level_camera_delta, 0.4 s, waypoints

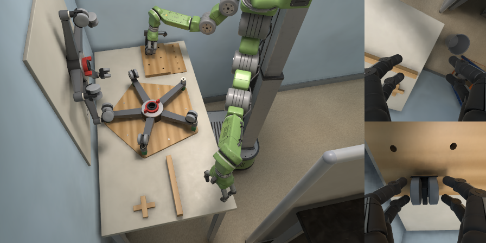R -203 1217 1408, -23 97 -5, 19 0 -98, 60, tips 18 -38 147, 18 38 147, -18 37 146, -18 -37 146. L 152 1062 415, 0 100 0, 56 0 -83, 78, tips 18 47 146, 18 -47 147, -18 -47 146, -18 47 147. Base. Camera 1259, 1 82 57, 100 -1 0

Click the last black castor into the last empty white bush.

R500500501500499501478t500512500i500488500m500488500r500512500 L500500500500500500501t500500500i500499500m500500500r500500500 B500500500
